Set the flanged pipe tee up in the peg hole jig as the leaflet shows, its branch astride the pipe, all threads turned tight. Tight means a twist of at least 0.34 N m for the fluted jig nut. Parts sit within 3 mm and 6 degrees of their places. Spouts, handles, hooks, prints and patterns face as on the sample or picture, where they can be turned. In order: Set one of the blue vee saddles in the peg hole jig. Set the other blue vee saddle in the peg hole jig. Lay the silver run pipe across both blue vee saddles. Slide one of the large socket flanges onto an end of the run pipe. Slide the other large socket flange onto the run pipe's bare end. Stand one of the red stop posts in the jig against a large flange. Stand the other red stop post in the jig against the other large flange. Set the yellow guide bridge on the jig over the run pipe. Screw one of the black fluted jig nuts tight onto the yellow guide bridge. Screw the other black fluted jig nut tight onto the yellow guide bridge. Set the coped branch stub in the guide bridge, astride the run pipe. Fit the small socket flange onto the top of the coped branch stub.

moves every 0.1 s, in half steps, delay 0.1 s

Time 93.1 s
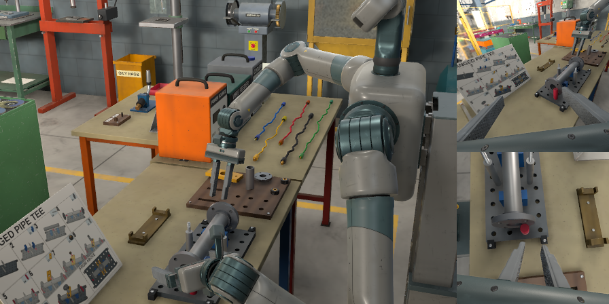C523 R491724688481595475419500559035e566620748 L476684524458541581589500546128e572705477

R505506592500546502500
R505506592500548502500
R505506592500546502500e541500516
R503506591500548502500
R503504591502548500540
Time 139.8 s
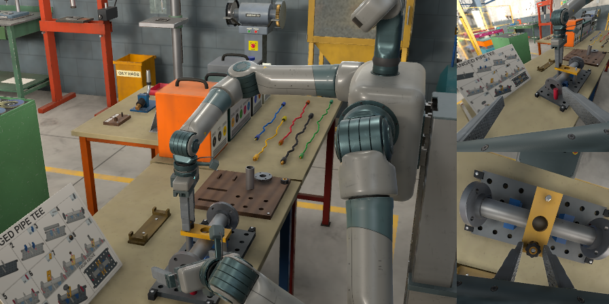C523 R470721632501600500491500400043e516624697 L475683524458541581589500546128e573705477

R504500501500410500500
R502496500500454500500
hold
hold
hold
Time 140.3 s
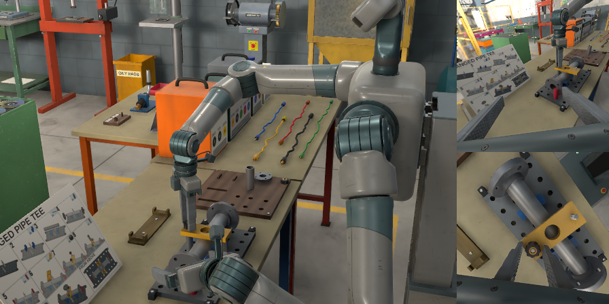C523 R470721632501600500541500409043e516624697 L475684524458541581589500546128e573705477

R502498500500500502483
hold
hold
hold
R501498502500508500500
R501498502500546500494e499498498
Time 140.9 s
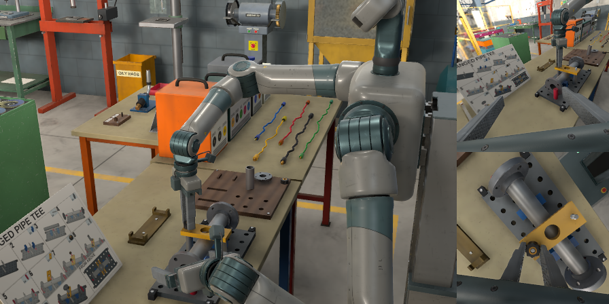C523 R470721632501600500540500408031e516624697 L475684524458541581589500546128e573705477

R501498502500592500500
R501498502500624500500
R501498502500634500500
R501498502500636500500
R501498502500636500500
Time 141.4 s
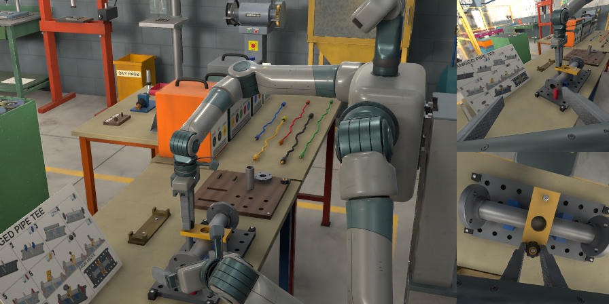C523 R470721632501600500458500409031e516625698 L475684524458541581589500546128e572705477

R501498502500636500500e500504500
R501498502500636500500
R501498502500636500500
R501498502500636500500
R501498502500636500500
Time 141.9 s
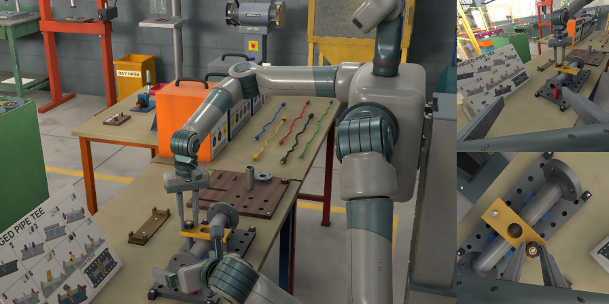C523 R470721632500600499400500491031e516626698 L475684524458541581589500546128e572705477

R501498502500638500500e499504496
R501498502500638500500
R501498502500636500500
R501498502500636500500
R501498502500636500500
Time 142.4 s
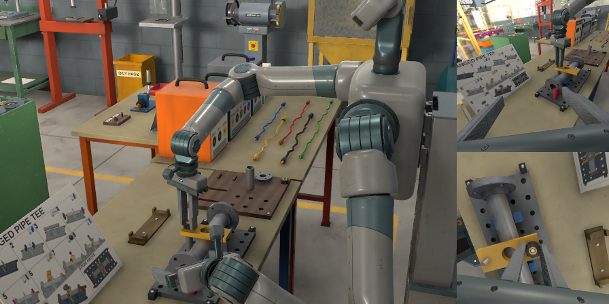C523 R470721632500600500442500582031e517627698 L475684524458541581589500546128e573705478

R501498502500636500500e499504498
R501498502500636500500
R501498502500638500500
R501498502500638500500
R501498502500636500500
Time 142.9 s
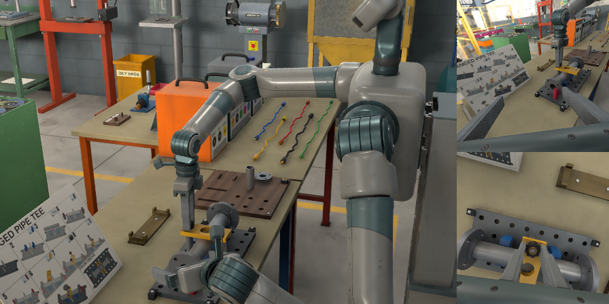C523 R470721632499600500542500591031e517628699 L475684524458541581589500546128e573705477

R501498502500636500500
R501498502500636500500e499510496
R501498502500630500500
R501498502500590500500
R501498502500546500512
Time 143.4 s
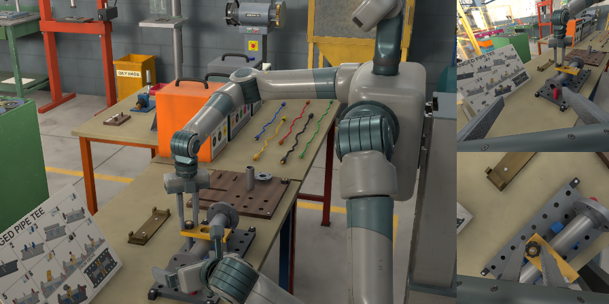C523 R470721632500600501598500517031e517631699 L475684524458541581589500546128e573705477

hold
hold
hold
R504498499500492500500
R504498499500454500500
R504498501500410500500
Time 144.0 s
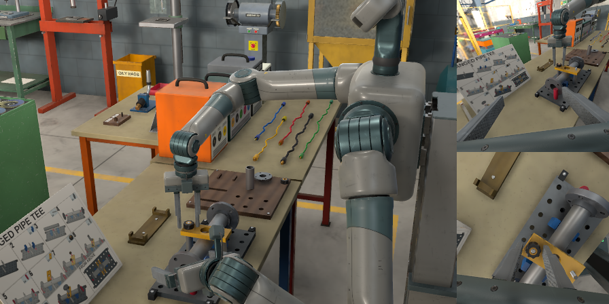C523 R470721632500600501599500514043e517631699 L475684524458541581589500546128e573705477

R504498501500378500500
R501498502500368500500
R502498500500366500500e495484495
R502498500500366500500
R502498500500366500500
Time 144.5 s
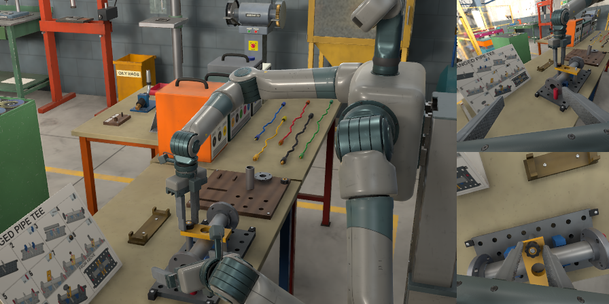C523 R470721632500600501549500587043e516628698 L475684524458541581589500546128e573705477

R504498501500366500500
R503498503500366500500
R503498503500366500500
R501498502498366500500
R502498500498366500500
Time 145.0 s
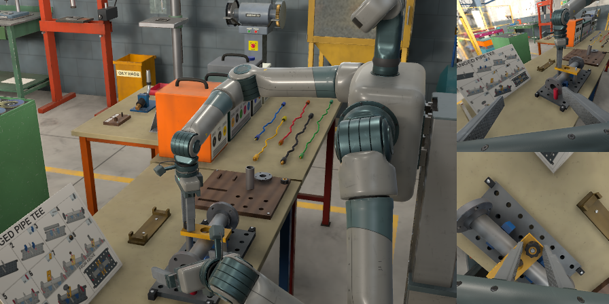C523 R470721632499600501460499591043e516627698 L475684524458541581589500546128e572705477

R502498500500366500500e497490495
R502498500500366500500
R502498500500364500500
R504500501500366500500
R504498501500366500500
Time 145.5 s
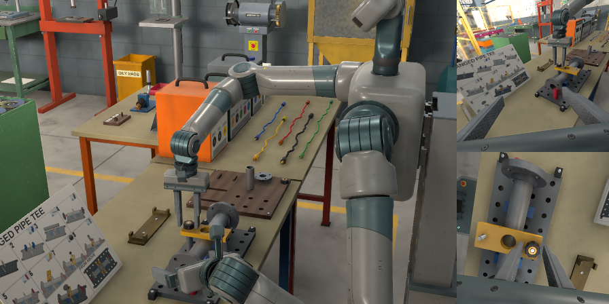C523 R470721632500600500401500512043e516625698 L475684524458541581589500546128e573705477

R504498501500366500500
R504498501500366500500
R502498500500366500500e497492495
R501498502500366500500
R501498502500364500500
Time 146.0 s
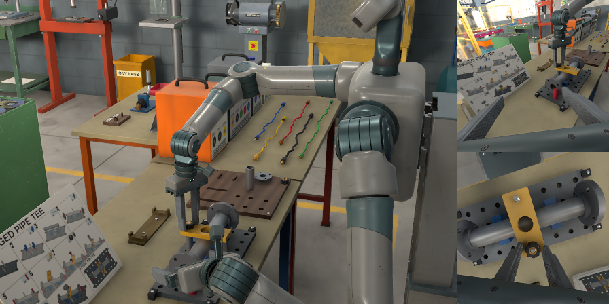C523 R470721632500600500446500416043e516624697 L475684524458541581589500546128e572705477

R501498502500364500500
R504498501500372500500
R504498501500412500500
R504498501500456500500
hold
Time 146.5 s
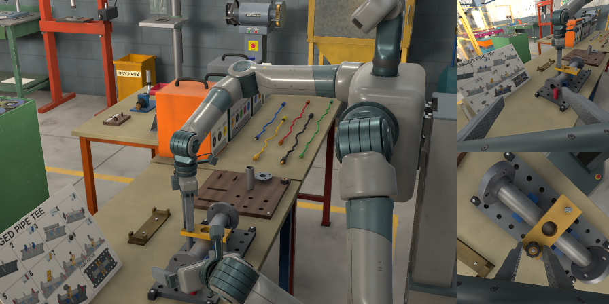C523 R470721632501600500532500405043e516624697 L475684524458541581589500546128e572705477

hold
hold
R502498500500500500493
hold
hold
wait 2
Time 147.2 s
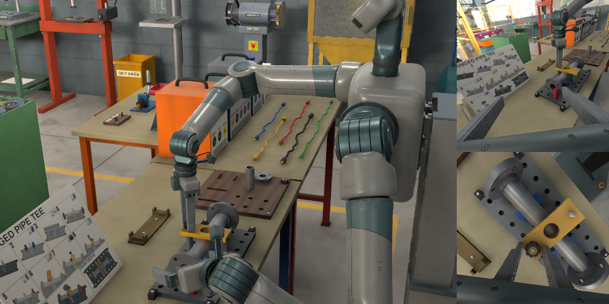C523 R470721632501600500534500406038e516624697 L475684524458541581589500546128e572705477

R503498503500500500493
hold
R503498503500500500493
hold
hold
R503498503500508500500
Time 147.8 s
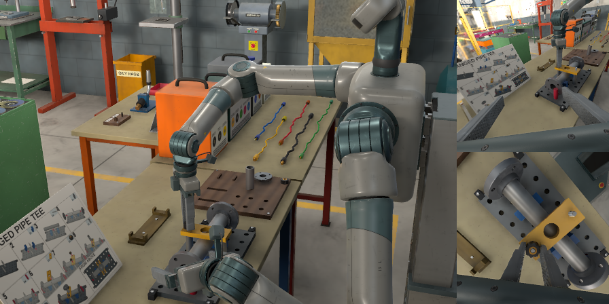C523 R470721632501600500534500406031e516624697 L475684524458541581589500546128e572705477

R503498503500546500500
R502498500500590500500e499500496
R502498500500622500500
R502498500500634500500
R502498500500636500500
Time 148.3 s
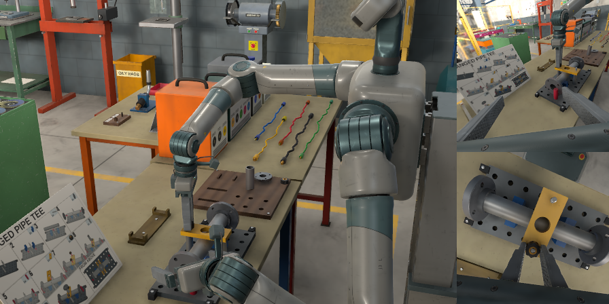C523 R470721632501600499471500404031e516624697 L475684524458541581589500546128e573704478

R501498502500636500500
R501498502500636500500e500504500
R501498502500636500500
R501498502500636500500
R502498500500634500500
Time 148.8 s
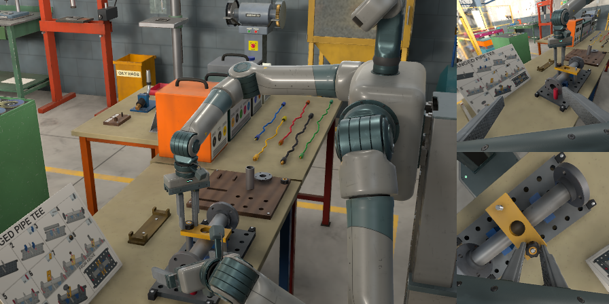C523 R470721632500600499406500467031e516625698 L475684524458541581589500546128e573705477

R502498500500634500500
R502498500500636500500e497500495
R501498502500636500500
R501498502500636500500
R501498502500636500500
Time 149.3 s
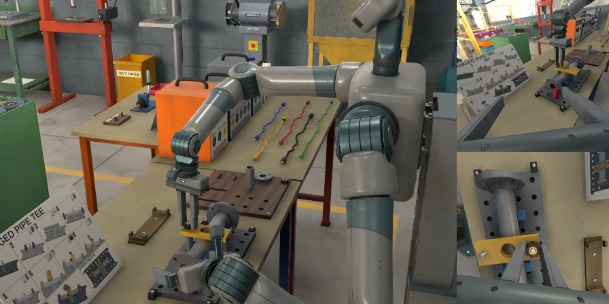C523 R470722632499600500423500564031e516626698 L475684524458541581589500546128e572705477

R501498502500636500500
R501498502500636500500
R501498502500636500500
R501498502500636500500
R501498502500636500500e499506496
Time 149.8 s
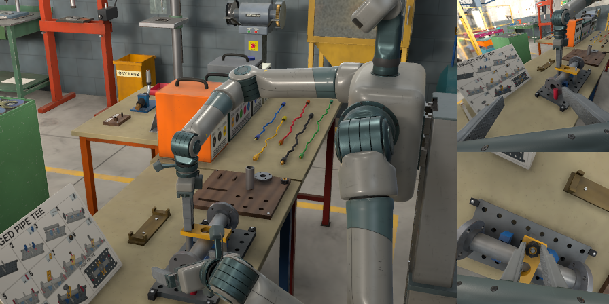C523 R470722632499600500516500599031e517628698 L475684524458541581589500546128e572705477

R501498502500636500500
R501498502500632500500
R501498502500616500500
R501498502500596500500
R501498502500568500500
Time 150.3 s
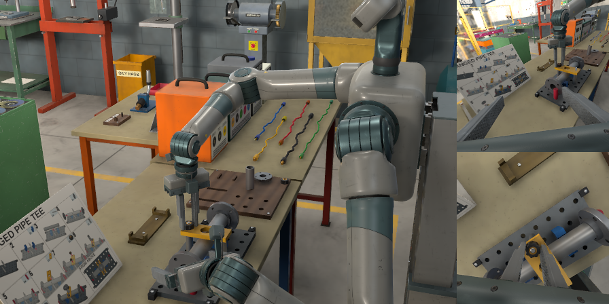C523 R470722632500600501591500542031e517630698 L475684524458541581589500546128e573705477

R501498502500546500500
R501498502500530500500
R501498502500524500500
R501498502500518500500
hold
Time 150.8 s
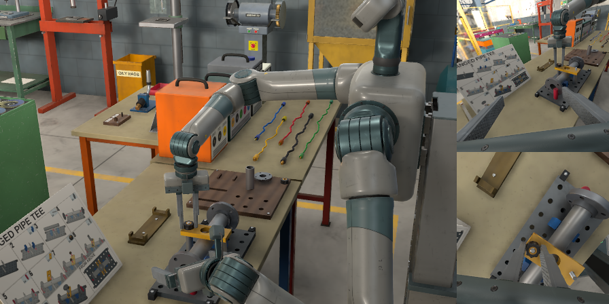C523 R470722632500600501599500511031e517631698 L475684524458541581589500546128e573705477

hold
hold
R501498502500514500490
R501498502500522500500
R501498502500522500500
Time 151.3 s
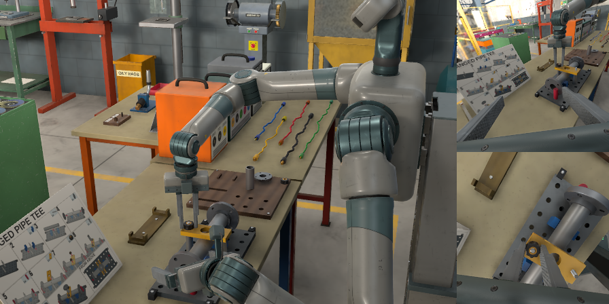C523 R470722632500600500600499507031e517631699 L475684524458541581589500546128e573705477

hold
hold
hold
hold
hold
R501498502500504500512
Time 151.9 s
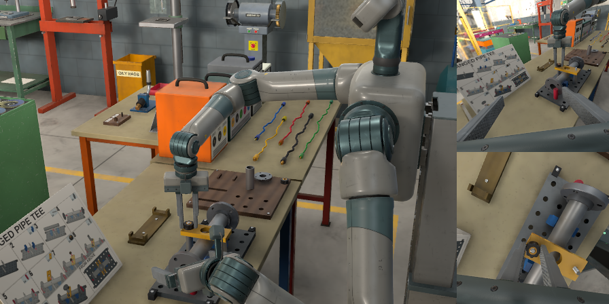C523 R470722632501600500600499501031e517632699 L475684524458541581589500546128e573705477

hold
hold
hold
R504490499
R504478499500496500500
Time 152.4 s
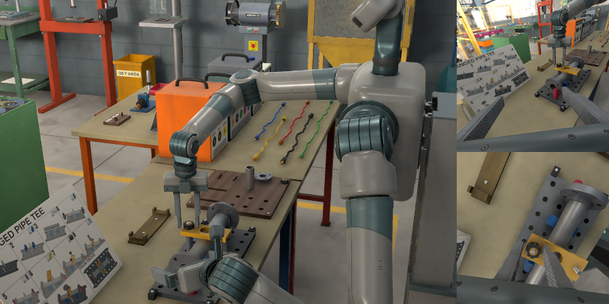C523 R470722632501600500600499499043e517632699 L475684524458541581589500546128e573705477

R508458508500490502500
R516440520500480502500
R528436539500468500500e519452543
R540448559500460500500
R551468574500456500500
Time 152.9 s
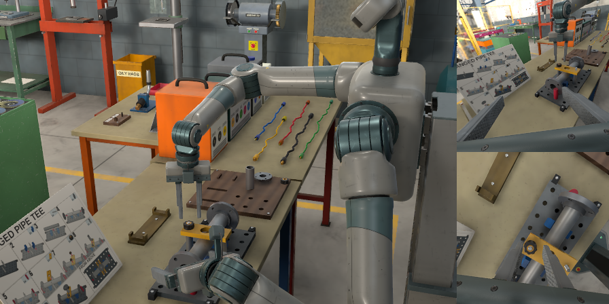C523 R473712636500600500599500513043e520624706 L475684524458541581589500546128e573705477

R555486581500454500500
R556498583500452500500
R558506584500452498500
R560510586500454498500
R560510586500454498500e562492568
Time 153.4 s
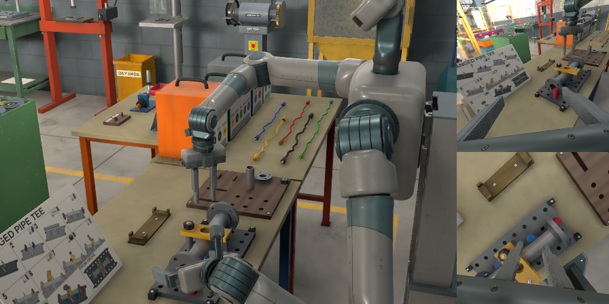C523 R483709652499600500590500544043e530622720 L475684524458541581589500546128e573705478

R560510586500454500500
R560510586500454500500
R562512586500454500500
R560512586500452500500
R560512586500452500500
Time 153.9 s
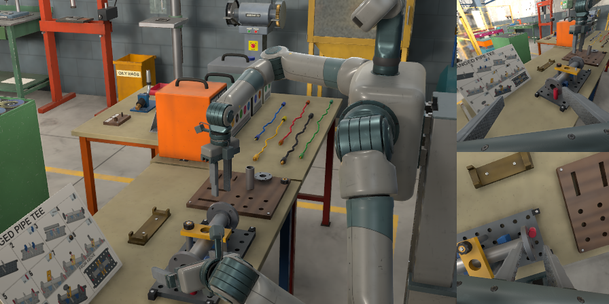C523 R497712673499600500566500575043e549621738 L475684524458541581589500546128e573705477

R560510586500454498500e580494552
R560510586500454498500e581492548
R558510586500454500500e584492544
R558512584500452500509e588496543
R560510586500452500500e588498537
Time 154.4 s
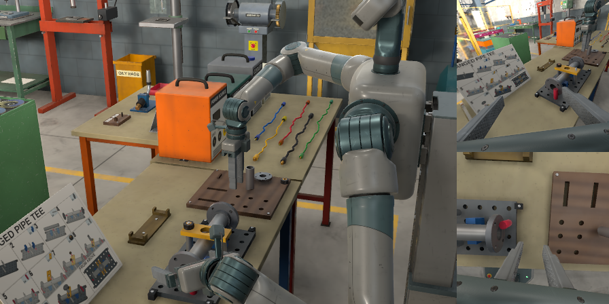C523 R508715690500600500538500592043e564620748 L475684524458541581589500546128e573705478

R560510586500454500500e589496533
R560510586500454500500
R560512584500454500500
R558512584502452500500
R558512584502452499500
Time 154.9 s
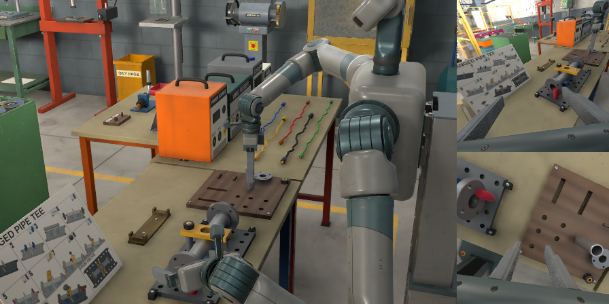C523 R522718711500600499499501600052e590619757 L476683524458541581589500546128e573705477

R558510586500452498500
R558510586500454500500
R560510586500454500500e583498507
R560512584502452500500e581498505
R558510584500452500500e576498501
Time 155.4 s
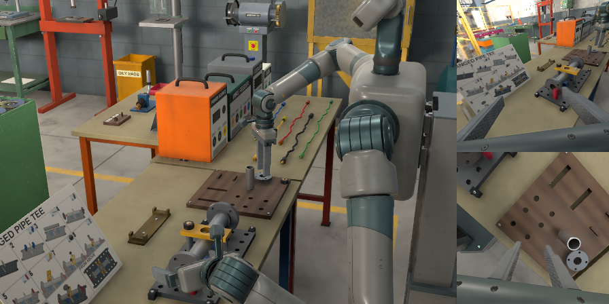C523 R533720728500600499467501595052e606619759 L475683524458541581589500546128e572705477

R558512584500452500500e572498500
R558510584500454500500
R558516584502454500500
R558524584502452500500
R555540579500456498500
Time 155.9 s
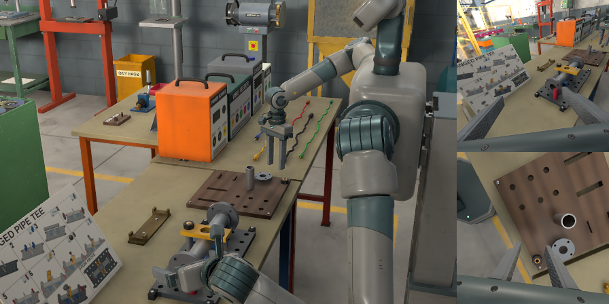C523 R546723747500600499436500577052e622619759 L476683524458541581589500546128e572705477

R548558569500462498500
R534564549500472500500
R520556527502484500500
R508538510
R504518499502498500500
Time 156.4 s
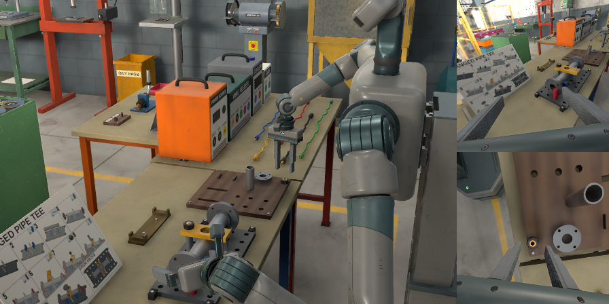C523 R555736761500600499418501557052e626622759 L475683524458541581589500546128e572705477

hold
hold
hold
hold
hold
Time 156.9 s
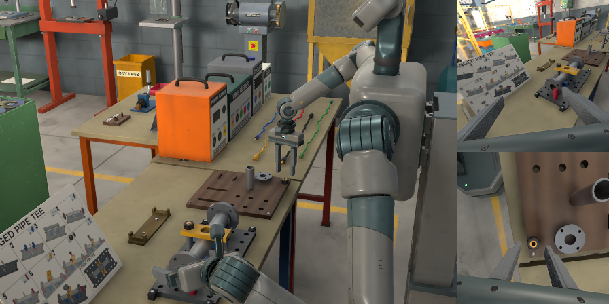C523 R556738761500600500418500557052e625622759 L476683524458541581589500546128e572705477

hold
R499498496
hold
R499498496
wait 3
R500504498
R500514498500498500500
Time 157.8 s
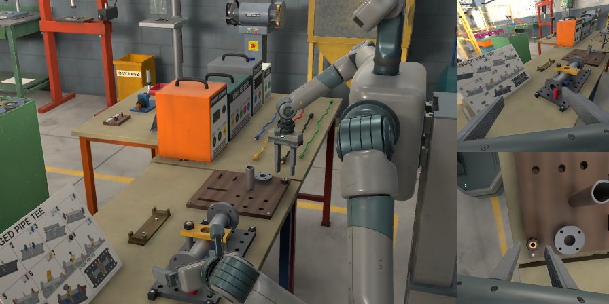C523 R555738761500600500418500557052e625622759 L476683524458541581589500546128e572705477

R500528498
R502538499500496500500
R500536498
R502528499
hold
